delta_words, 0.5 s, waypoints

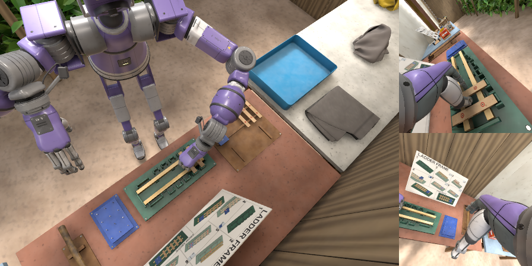R -291 588 221, 0 100 0, 42 0 -91, 96, tips 15 -12 123, 21 106 124, 4 106 125, -13 107 122. L 19 923 297, -1 100 0, 76 0 65, 12, tips 15 -28 124, 15 -66 125, 7 -44 71, -10 -40 65. Base. Camera 1770, 7 90 42, 100 -8 0

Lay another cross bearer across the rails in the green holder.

R right 0 L right 49 up 41 away 45 tipaway 0 open 2t500501500i500498500m499501503r500500501 B500500500
